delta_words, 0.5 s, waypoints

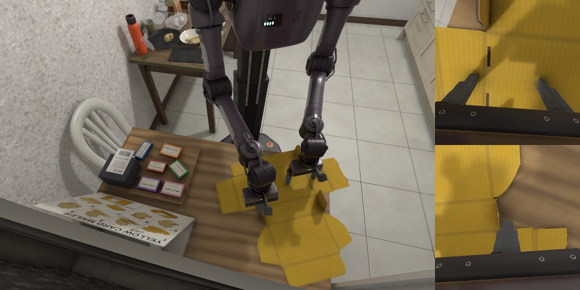R 111 835 270, 4 98 -18, -98 0 -21, 0. L 302 891 410, 2 99 -10, -98 0 -20, 100. Base. Camera 906, -4 83 55, 100 5 0

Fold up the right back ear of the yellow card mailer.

R right 50 down 37 away 8 tipaway 4 tipleft 1 L right 1 down 12 tipaway 0 open 1 B500500500
